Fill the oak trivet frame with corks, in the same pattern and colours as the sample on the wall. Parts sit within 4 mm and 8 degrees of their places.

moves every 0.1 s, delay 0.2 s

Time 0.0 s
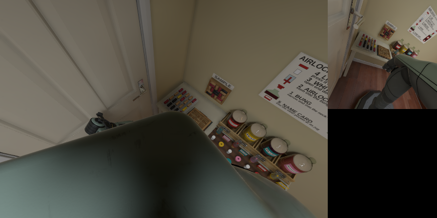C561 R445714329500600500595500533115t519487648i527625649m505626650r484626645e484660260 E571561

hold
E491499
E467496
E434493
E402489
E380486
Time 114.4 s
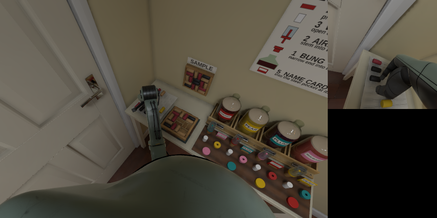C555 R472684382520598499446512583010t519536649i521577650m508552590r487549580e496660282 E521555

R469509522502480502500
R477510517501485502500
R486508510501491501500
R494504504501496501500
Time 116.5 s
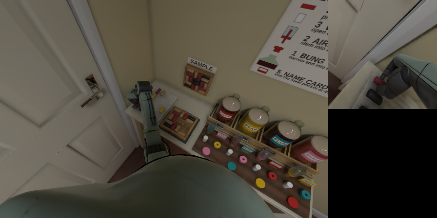C555 R454695396516598509418508556009t519536649i521576651m508552590r487549580e491653295 E521555

Rt501508497i501492497m500500496r500500496
R500500500
R500496500m500500496r500500496
R501491500500501500500t500505499i501495499m500500496r500500497
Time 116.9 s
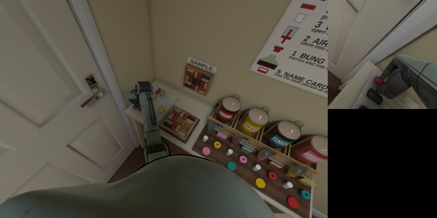C555 R454695395516598510417508556007t520538648i521575650m508552587r487549577e491653295 E521555

R505484498500503500500t500503499i500496499m500500496r500500497
R511480493499506499500m500500496r500501497
R524480485498515499500m500500498
R538484478497523499500t501505499i501496499r500501500
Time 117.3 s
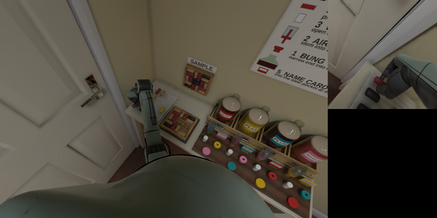C555 R455690395516598509419508558007t519537648i521575650m508553583r487549573e491653295 E521555

R545491473497526499500i501495499
R547497472496528499500t501506499i501494499m500500499r500501500
R548500472496529499500t501507499m500500498r500501498
R549500472496529499500i501493498m500501497r500501497
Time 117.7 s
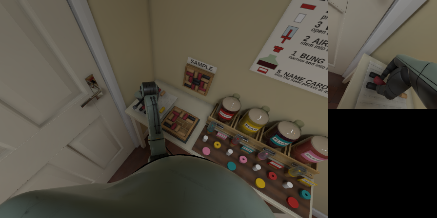C555 R472684384518598500443511582007t520538648i521575650m508553581r487550572e495658287 E521555

R548501471496528498500t501508499i501492498m500501497r499501497
R548501472496528498500t501508498m500501497r499501497
R549500472496529498500i501493498
R549500472495529498500
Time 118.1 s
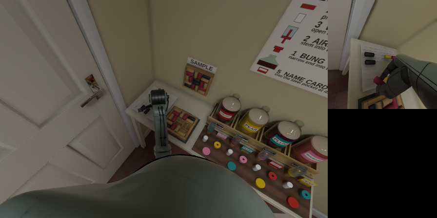C555 R493684371515598487483515597007t520538649i521574650m508554578r486551569e500662275 E521555

R549501471495528498500
R548501472496528498500
R544502474496526499500
R538504478496522499500
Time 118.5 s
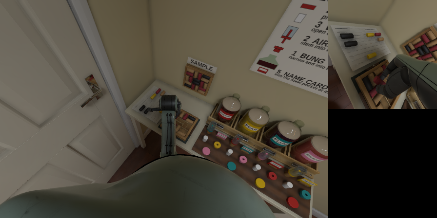C555 R514684358508597477525521594007t520538649i521574650m508554577r486552568e503664268 E521555

R528508484497516498500
R518511490498510498500
R509511495499505499500
R503510498t500505499i500495499
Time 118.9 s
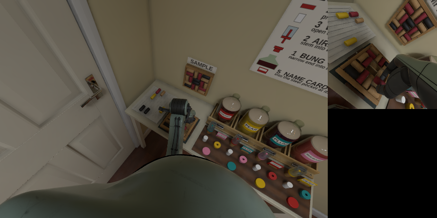C555 R528686349501596472552524582007t520538649i521574650m508554577r486552568e505665264 E521555

R501508499t500503499i500496499m500499502r501499502
R500504500m500499503r501498503
Rm500499504r500498504
Rt501504499m500500503r500499503
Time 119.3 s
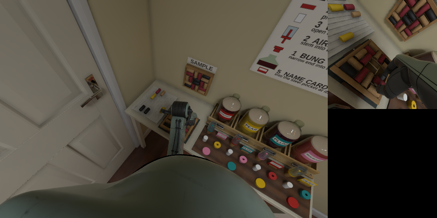C555 R529690348500596471554524580008t519538649i521575650m508553577r486551569e505666262 E521555

R500500500
hold
hold
R500501500t500502500i500498500
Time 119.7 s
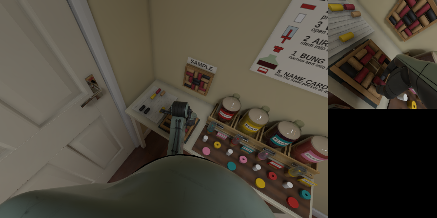C555 R529690348501596471554524581008t520537649i521575650m508553581r487550572e505666262 E521555

R500502499t499500500i500499500
Rt500499500i500501500
hold
Rt501499500i500501500
Rt501498500i500501500
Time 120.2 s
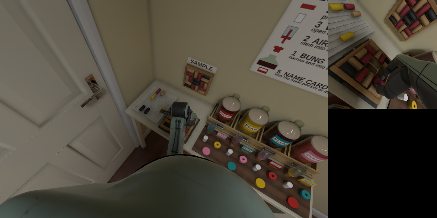C555 R529690348501596471554524581009t519536649i521575651m508553581r487550572e505666262 E521555

Rt500496500i499503500
Rt500496500
Rt500496500
Rt500499500m500500501r500500501
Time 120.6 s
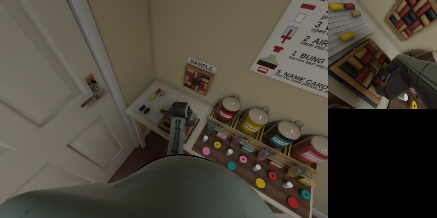C555 R529691348501596471554524580011t520535649i521577651m508553581r487550572e505666262 E521555

R500499500t500503500i500499500m500499509r500499508
R500497500t501504499i501496499m500499508r500499507
R500494501t500508499i501491498m500500503r500500502
R498490505501497500500t500501500i500499500m500501502r500500501
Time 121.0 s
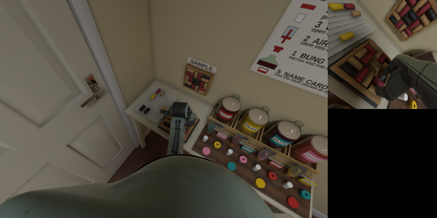C555 R529690348501596471554524581013t519533649i520578651m508552586r487549577e505666261 E521555

R495487512501493500500
R488488526503484501500
R481490539505476501500i500502500r500500501
R478494546506472501500
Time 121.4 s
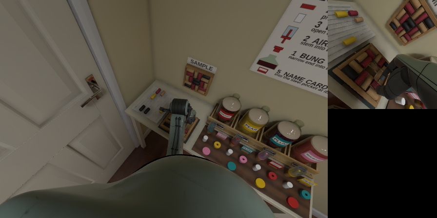C555 R528686352503596473547523585009t519536648i521576650m508553589r487549579e505665265 E521555

R477498549507470502500
R477500549507469502500
R477500549508469502500
R477499549508470502500
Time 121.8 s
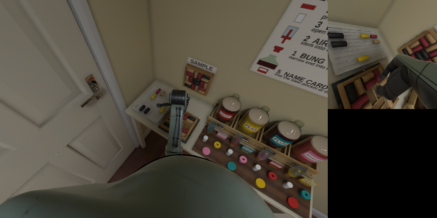C555 R518684373511598484506516599011t519535649i521577650m508553590r487549580e506662275 E521555

R478500549508470502500
R479500549508469503500
R479501548508470503500
R481503545507473502500
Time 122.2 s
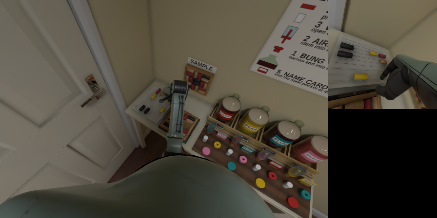C555 R508684395513599499461506592011t519535649i521577650m508553590r487549580e508657288 E521555

R483505540507476502500
R485507534506479502500
R488510528505482502500
R492509520504488502500
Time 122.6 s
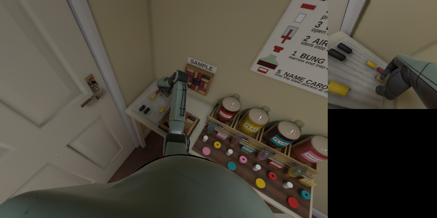C555 R500686414509599512428498569011t519535649i521577650m508553590r487549580e510647305 E521555

R496506510503494501500
R498502504501497500500
hold
R500500500
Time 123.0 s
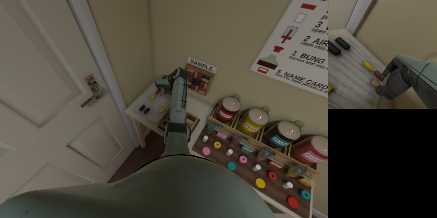C555 R497689422505598517418495557011t519535649i521577650m508553590r487549580e511639314 E521555

hold
hold
R500501500
R500507500
R500512500501500501500
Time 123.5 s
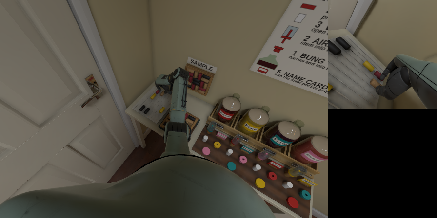C555 R497689422505598517418495556011t519535649i521577650m508553590r487549580e511639314 E521555

R499513500
R500510500500500500500
R500505500
hold
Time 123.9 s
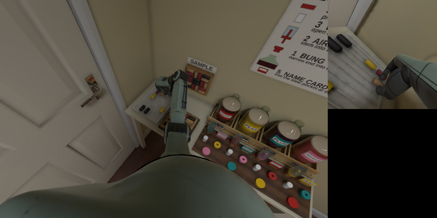C555 R497693422504598518418493556011t519535649i521577650m508553590r487549580e512639314 E521555

hold
R500501500t500501500i500499500
Rt500504500i500496500
Rt500505500i500496500
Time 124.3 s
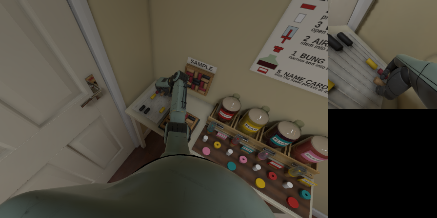C555 R497694422505598517418494556011t519535649i521577650m508553590r487549580e512639314 E521555

Rt500502500i500498500
Rt500503499i500497499m500500499r500500499
Rt501507498i501493498m500499496r500500496
R500496500
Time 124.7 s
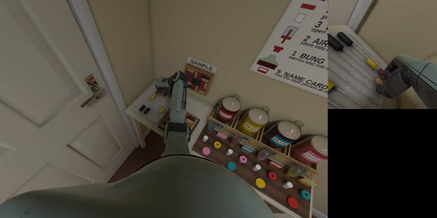C555 R497695422505598518418494556008t519537649i521575650m508553590r487549580e512639314 E521555

R500490499t500508498i501492498m500500496r500500496
R502484495m500500496r500500497
R506481489499500499500m500500496r500500497
R514481477498500498500t501508498m500500496r500500497
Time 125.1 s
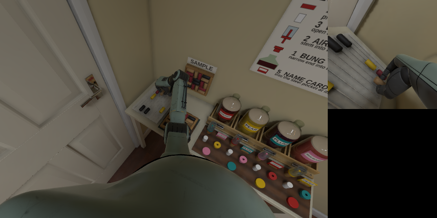C555 R497692422505598518418494556007t519537648i521574650m508553585r487549575e512639314 E521555

R521484465498500497500m500500496r500501497
R525491458497499497500
R525497456496499497500m500500496r500501497
R526500455496500496500
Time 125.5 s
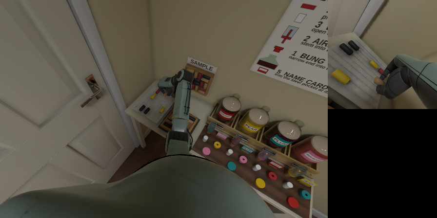C555 R504684410508598516417497556007t519538648i521574650m509553580r487549571e513645307 E521555

R526501455496500496500
R526501455496500496500m500501498r500501498
R526501455496500496500
R526501455496500496500
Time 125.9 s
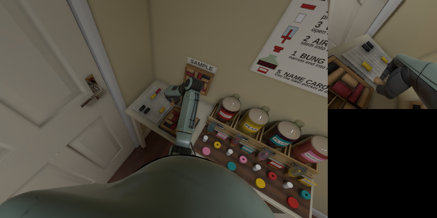C555 R515684390513598512417504556007t519538648i521574650m509553577r487550569e515654294 E521555

R526501456496500496500
R526501456496500496500
R525502458496500496500
R521504464497500497500
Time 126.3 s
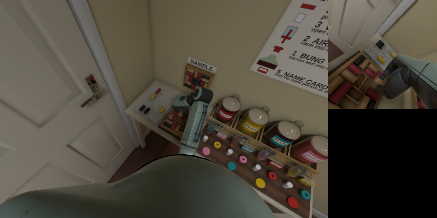C555 R527684370519598509418511556007t519538648i521574650m509554576r487551567e516659281 E521555

R517506471497500498500
R512509481498500498500
R506513489
R503513496
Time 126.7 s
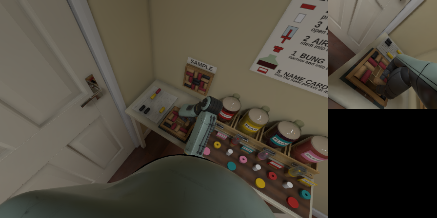C555 R535685356522597506418516555007t519538648i521574650m509554576r487551567e516663272 E521555

R501511499498500499500
R500507500
R499503500500500500500
hold
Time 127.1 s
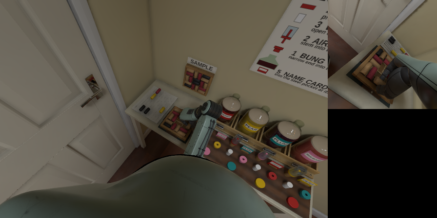C555 R536691354524597504418518555007t519538648i521574650m509554576r487551567e515663269 E521555

hold
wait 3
R500502500t501504499i500496499
R501503500t500499500i500499500
R501502500i500501500
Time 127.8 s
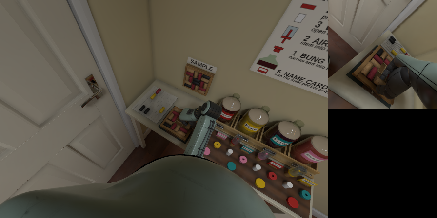C555 R536691354524597504418517555007t519538648i521574650m509554576r487551567e515664268 E521555

R500501500
Rt500499500i500501500
Ri500501500
Rt500497500i499503500
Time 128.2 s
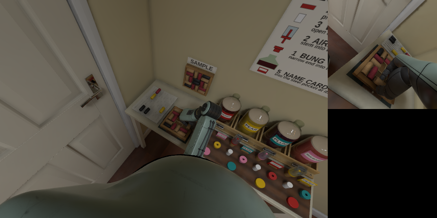C555 R536692354524597504418517555010t519536649i521576650m509554576r487551567e515664268 E521555

hold
Rt500499500m500500502r500499504
Ri500501500m500499509r500498507
Rt501502500i500498500m499499514r500498512
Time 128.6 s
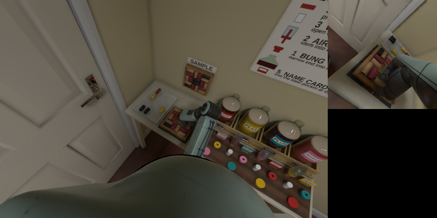C555 R536692354524597504418517555014t519533649i520578650m509554576r487551567e515664268 E521555

R500497500m499499507r500499507
R500493501m499500503r500500505
R497488505m500500502
R493485510501500501500
